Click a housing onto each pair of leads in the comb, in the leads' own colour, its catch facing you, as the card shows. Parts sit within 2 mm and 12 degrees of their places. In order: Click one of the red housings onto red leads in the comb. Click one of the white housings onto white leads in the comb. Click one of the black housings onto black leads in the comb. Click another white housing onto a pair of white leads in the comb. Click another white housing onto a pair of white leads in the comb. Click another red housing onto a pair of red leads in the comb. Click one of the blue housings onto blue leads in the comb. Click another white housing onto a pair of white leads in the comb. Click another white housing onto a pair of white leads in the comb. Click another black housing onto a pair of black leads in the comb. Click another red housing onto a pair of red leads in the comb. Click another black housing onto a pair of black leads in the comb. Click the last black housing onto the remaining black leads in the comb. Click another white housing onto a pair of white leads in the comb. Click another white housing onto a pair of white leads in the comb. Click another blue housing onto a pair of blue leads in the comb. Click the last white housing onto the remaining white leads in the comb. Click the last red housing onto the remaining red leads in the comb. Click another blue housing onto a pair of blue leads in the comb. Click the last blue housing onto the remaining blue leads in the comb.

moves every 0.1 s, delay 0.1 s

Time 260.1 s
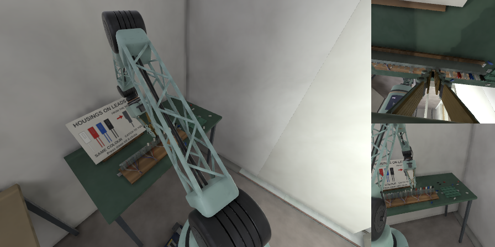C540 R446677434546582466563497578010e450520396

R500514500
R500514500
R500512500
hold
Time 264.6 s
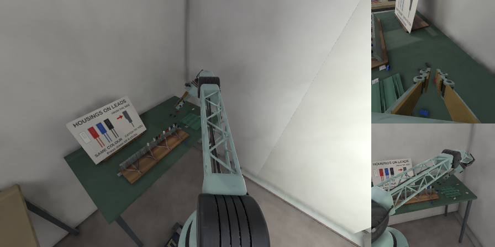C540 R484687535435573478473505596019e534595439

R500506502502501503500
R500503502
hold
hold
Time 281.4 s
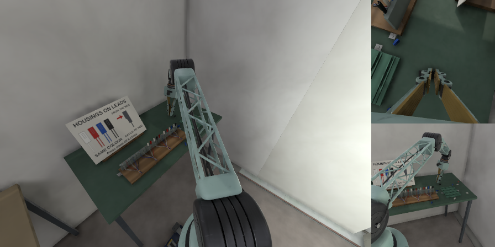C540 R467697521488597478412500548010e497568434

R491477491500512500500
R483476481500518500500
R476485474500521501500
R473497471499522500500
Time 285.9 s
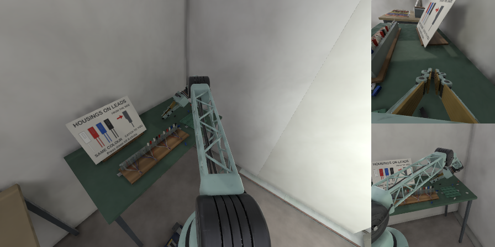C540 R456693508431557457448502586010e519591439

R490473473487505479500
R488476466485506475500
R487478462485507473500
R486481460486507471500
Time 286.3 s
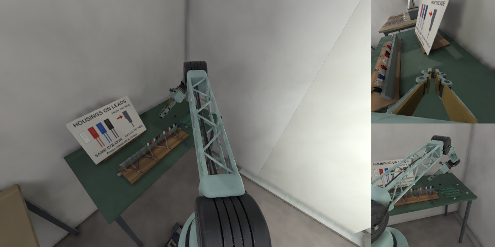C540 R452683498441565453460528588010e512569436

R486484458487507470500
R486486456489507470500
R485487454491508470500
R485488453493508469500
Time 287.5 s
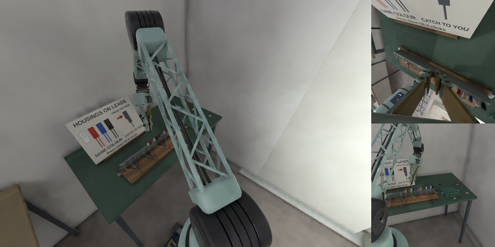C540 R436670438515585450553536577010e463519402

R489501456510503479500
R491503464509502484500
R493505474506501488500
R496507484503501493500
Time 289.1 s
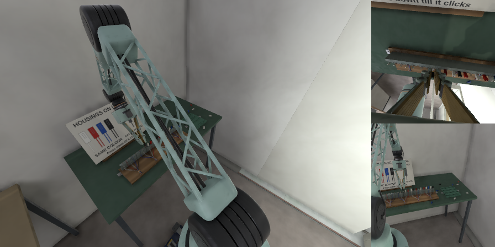C540 R430676415544582463564500577010e440517386

R500503500
hold
hold
R500505500
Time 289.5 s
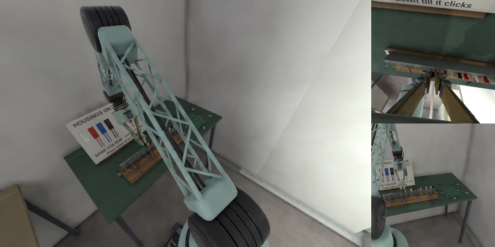C540 R430677415544582463564501577010e440517386

R500510500
R500514500
R500514500
R500511500
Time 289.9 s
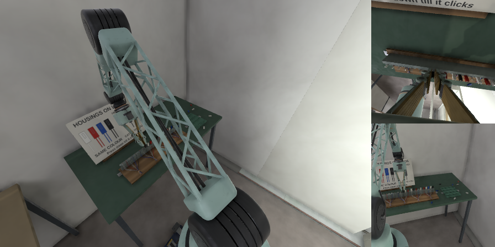C540 R430680415544582463564501577010e439520388

hold
hold
R500502500
R500499500
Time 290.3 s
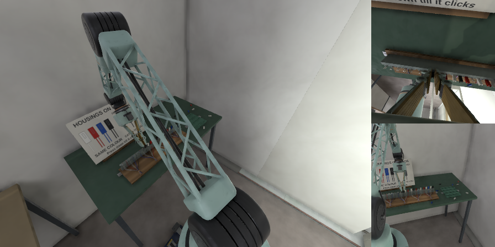C540 R430681416545581463564501577010e439521388

R500498500
R500498500
hold
hold
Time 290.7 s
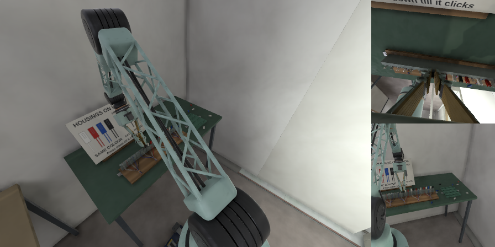C540 R430680415543583464563501577010e440519387

R500498500499500499510
R500498500499500499505
hold
hold
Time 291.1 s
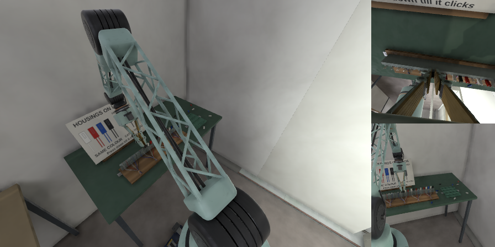C540 R430681415544582463564501577010e439519387

R500500500500500500500
hold
R500499500
R501496501
R501491501
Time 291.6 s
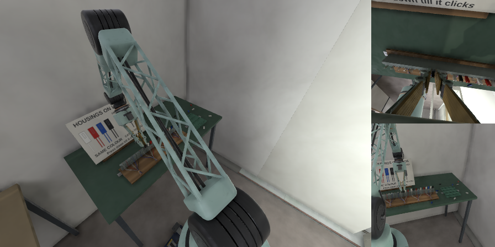C540 R430680415544582463564501577015e439519387

R500488500
R502486506500499501500
R506485516500496502500
R512486530498491505504
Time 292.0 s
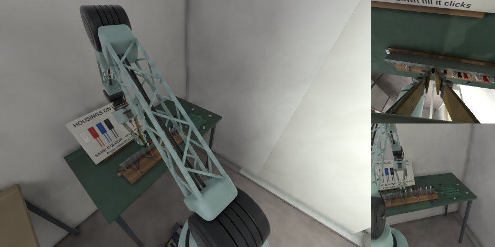C540 R431676416543582464563501577015e441516386

R516490540497483509500
R519495548496476512500
R521498552497473514500
R522500553497472515500
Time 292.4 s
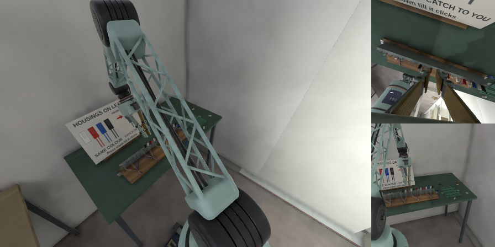C540 R436671431541586469545511589019e448514390

R523502553497472515500
R523503553498472515500
R524505554498472515500
R524505554498472516500
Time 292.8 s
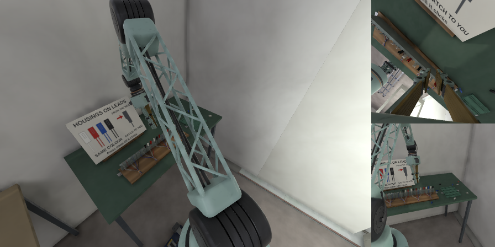C540 R446671453532592477504523597019e460513396

R525507554498472516500
R526508553498472516500
R525509553498473515500
R525511552498473515500
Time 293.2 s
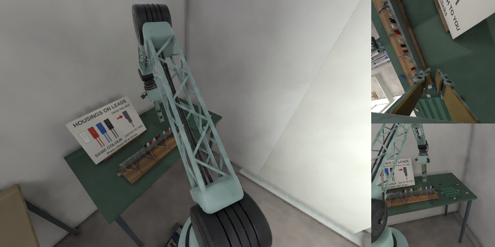C540 R456674475519596481461525589019e474517406

R526513554498473516500
R527515554498473516500
R526517553498474516500
R523519548499476515500
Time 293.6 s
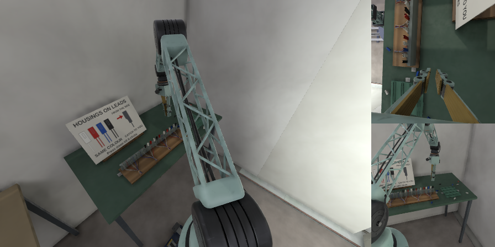C540 R466678496506598480427518566019e487530418

R520519540499480513500
R515519530500484510500
R510518521500487507500
R506516513501491505500
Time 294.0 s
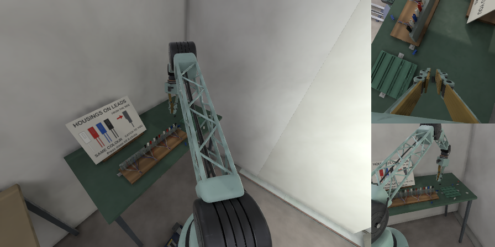C540 R475685513495597476409505540019e498551429

R503514508501495503500
R502510504501498502500
hold
hold
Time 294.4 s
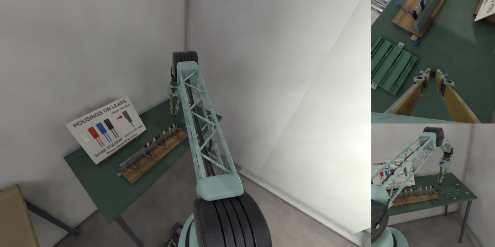C540 R477690517492596475405501531019e501560432

hold
hold
R500506500
R499512500500499500500
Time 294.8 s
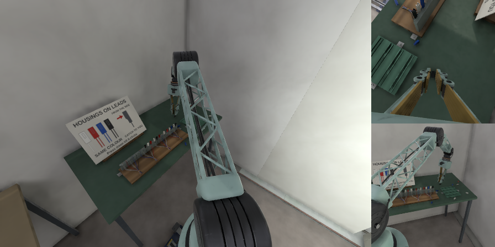C540 R477691517492597475405500532019e501559432

R499515500
R500512500
R501508500
R500506501
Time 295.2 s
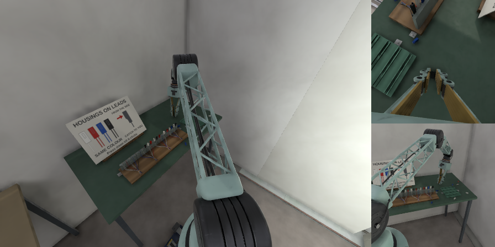C540 R477695517492596475405500531019e500563433

hold
R500501500500500500481
hold
R500501500
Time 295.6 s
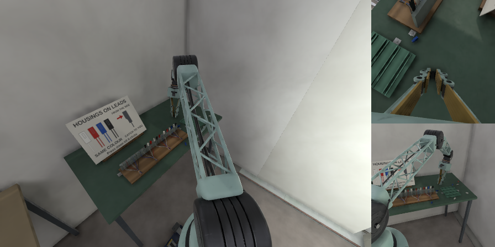C540 R477697517492596475405500531019e500564433

hold
hold
hold
R500500500
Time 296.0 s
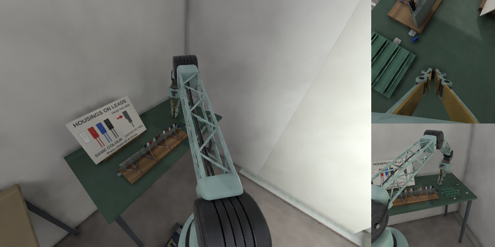C540 R477697517492596475405500531010e500564433

R500497500
R500493499500501500500
R497486495500504500500
R493481490500508500500
R488480482500513500500
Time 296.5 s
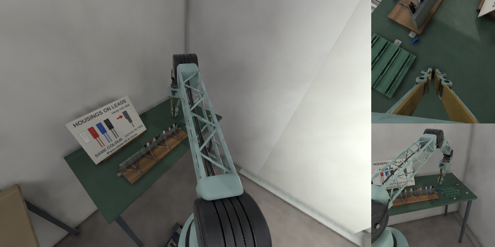C540 R476695516491596475406500533010e501561432

R485484475500517500500
R481490469500519500500
R480493468500519500500
R478498466499520500500
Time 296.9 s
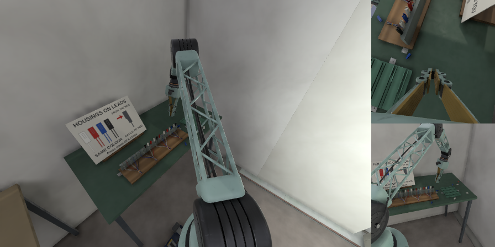C540 R470688507486597479415500553010e499543427

R478501466498520501500
R480506468499520501500
R483510472499518501500
R487513479499514500500
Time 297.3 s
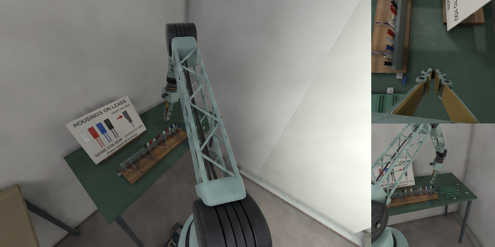C540 R462689493481597484434499575010e496529420

R491515488499510500500
R496514495499506500500
R499512499
R501507500
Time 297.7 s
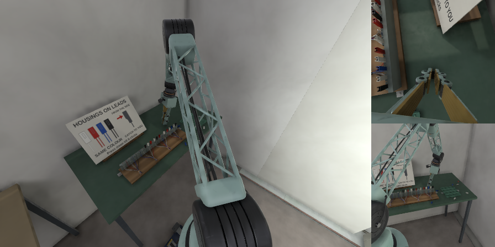C540 R458695487479597486447500585010e494528418

R500504500
R500503500
R500501500500500500510
R500501500500500500509
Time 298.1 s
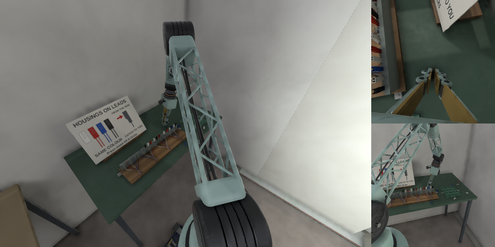C540 R458697487478597486447500585010e494530419

hold
hold
R501500500499500501500
R502499501496500506500
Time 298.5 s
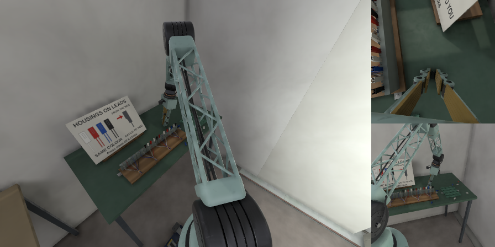C540 R458697487478597486447500585019e494530419

R503499502493500511500
R504499503490500516500
R504499503488500520500
R505499503487500522500
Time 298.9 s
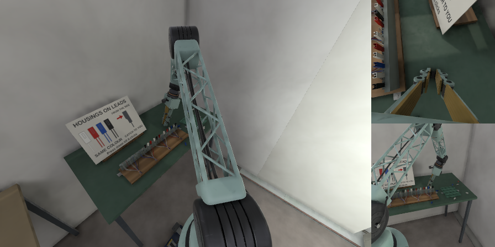C540 R459697488467592479447501585019e501535423

R505500503487500523500
R505501503487501523500
R505503503487501523500
R504503503489501519500
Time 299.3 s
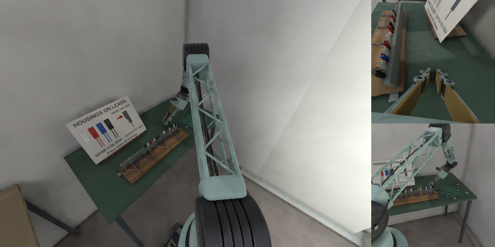C540 R461696489444575464447501585019e514554432

R503502501492501515500
hold
hold
R499500500499500502500
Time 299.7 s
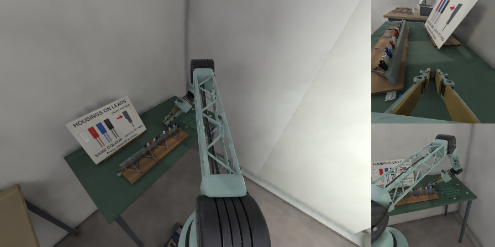C540 R462697489432559457447500585019e522570436

hold
R500501500
R500499500500500500481
hold
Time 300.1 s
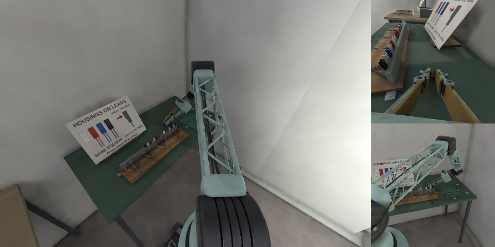C540 R462697490431557456447500585019e522572437

hold
hold
hold
hold
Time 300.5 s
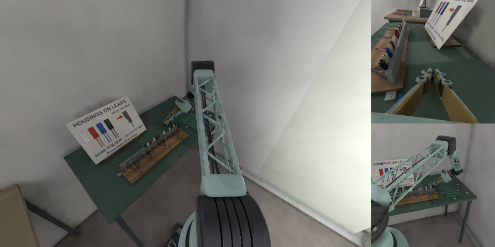C540 R462697490431558456447500585010e522571437

hold
R500497500
R500494499
R498486497500501498500
R496480493499503495500
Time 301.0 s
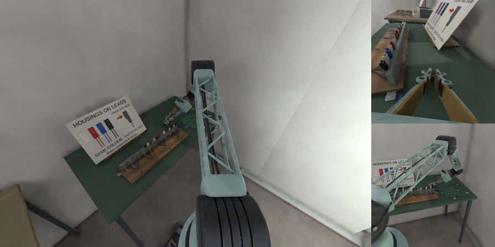C540 R462696490431557457447500585010e522570437

R492476487498506488500
R489476481497508481500
R485477475496510476500
R483479471496510474500
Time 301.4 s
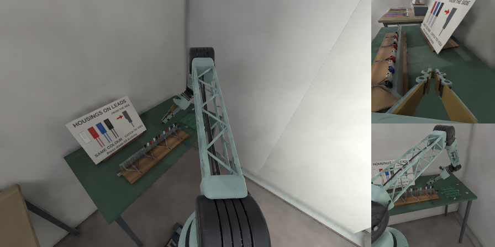C540 R459687485435565461456509589010e518552432

R481480466497511473500
R479480461497513472500
R476480455497514472500
R475482451497515473500
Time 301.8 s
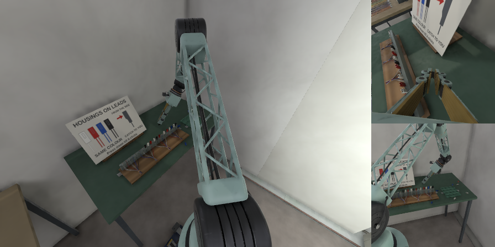C540 R451679471453582468480525595010e504524418

R474484448496515474500
R474485446495515475500
R473488446495515477500
R473490445494515477500
